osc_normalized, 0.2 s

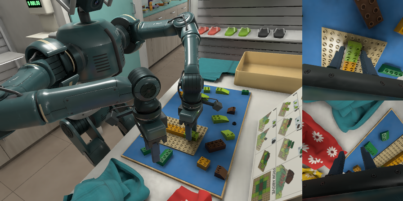R 449 -254 143, 1 0 -100, -79 61 0, 40. L 479 -30 39, 1 0 -100, -1 -100 0, 40. Base. Camera 668 -559 543, -47 70 -53, 86 51 -9

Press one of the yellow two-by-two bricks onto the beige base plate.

[0.000, 0.000, 0.000, 0.000, 0.000, 0.000, 0.27, -0.019, 0.028, 0.130, 0.000, 0.000, -0.035, 0.27, 0.000, 0.000, 0.000]
